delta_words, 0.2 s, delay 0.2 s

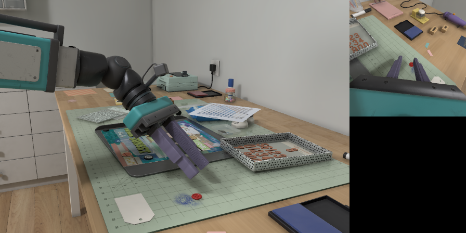R 45 275 605, 65 67 -36, -48 0 -88, 40. Camera 336, 0 27 96, 100 0 0

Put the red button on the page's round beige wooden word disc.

R right 2 down 36 near 26 cw 2
